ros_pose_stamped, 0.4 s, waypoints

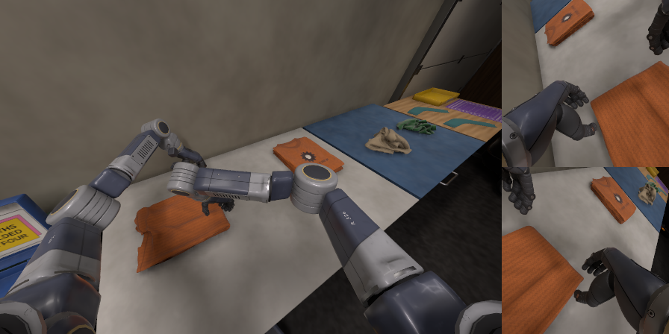R 465 132 933, -10 19 -98, 70 -68 -20, 45, tips 15 16 125, 21 77 125, 4 77 125, -12 78 122, -28 80 109. L 634 250 934, -18 14 -97, -52 83 21, 45, tips 15 -16 124, 21 -77 126, 4 -77 125, -12 -78 121, -27 -79 109. Base. Head 0 42. Camera 118 2 1450, 74 0 -67, 0 -100 0
right_pose: {position: {x: 0.4650, y: 0.1316, z: 0.9332}, orientation: {x: -0.918, y: -0.382, z: 0.009, w: 0.108}}
right_gripper: {position: 0.0454}
right_thumb: {thumb_x: 0.0151, thumb_y: 0.0165, thumb_z: 0.1245}
right_index: {index_x: 0.0210, index_y: 0.0770, index_z: 0.1254}
right_middle: {middle_x: 0.0040, middle_y: 0.0768, middle_z: 0.1252}
right_ring: {ring_x: -0.0123, ring_y: 0.0777, ring_z: 0.1215}
right_little: {little_x: -0.0278, little_y: 0.0796, little_z: 0.1091}
left_pose: {position: {x: 0.6345, y: 0.2501, z: 0.9344}, orientation: {x: 0.277, y: -0.954, z: -0.091, w: 0.066}}
left_gripper: {position: 0.0454}
left_thumb: {thumb_x: 0.0150, thumb_y: -0.0164, thumb_z: 0.1242}
left_index: {index_x: 0.0209, index_y: -0.0766, index_z: 0.1257}
left_middle: {middle_x: 0.0040, middle_y: -0.0770, middle_z: 0.1253}
left_ring: {ring_x: -0.0121, ring_y: -0.0778, ring_z: 0.1215}
left_little: {little_x: -0.0275, little_y: -0.0793, little_z: 0.1089}
base: {forward: 0.0000, left: 0.0000, turn_left: 0.000}
head: {pan: -0.001, tilt: 0.734}

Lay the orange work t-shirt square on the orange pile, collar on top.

right_pose: {position: {x: 0.4651, y: 0.1315, z: 0.9331}, orientation: {x: -0.918, y: -0.382, z: 0.009, w: 0.108}}
right_gripper: {position: 0.0453}
right_thumb: {thumb_x: 0.0150, thumb_y: 0.0162, thumb_z: 0.1245}
right_index: {index_x: 0.0211, index_y: 0.0772, index_z: 0.1254}
right_middle: {middle_x: 0.0041, middle_y: 0.0769, middle_z: 0.1252}
right_ring: {ring_x: -0.0124, ring_y: 0.0778, ring_z: 0.1215}
right_little: {little_x: -0.0277, little_y: 0.0797, little_z: 0.1091}
left_pose: {position: {x: 0.6346, y: 0.2501, z: 0.9343}, orientation: {x: 0.277, y: -0.954, z: -0.092, w: 0.066}}
left_index: {index_x: 0.0210, index_y: -0.0766, index_z: 0.1252}
left_middle: {middle_x: 0.0039, middle_y: -0.0776, middle_z: 0.1253}
left_ring: {ring_x: -0.0122, ring_y: -0.0784, ring_z: 0.1214}
left_little: {little_x: -0.0274, little_y: -0.0795, little_z: 0.1089}
base: {forward: -0.0046, left: 0.0164, turn_left: -0.080}
